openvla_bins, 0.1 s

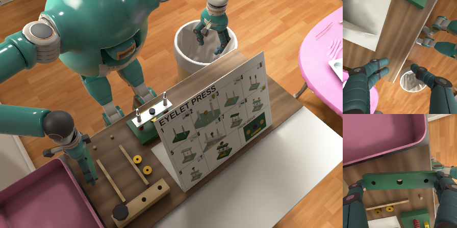R -276 145 860, 0 50 86, -43 -78 46, 126, tips 0 -82 142, 12 80 143, -12 80 143. L 134 -240 936, 0 51 86, -86 -45 26, 46, tips 0 32 145, 12 -31 146, -12 -31 146. Base. Camera 900, 1 -51 -86

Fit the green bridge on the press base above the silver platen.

131 125 124 128 135 140 255 128 128 128 128 128 128 128 128 128 128 128 128 128 128 128 93 128 128 128 128 128 128 128 128 128 128 128 128
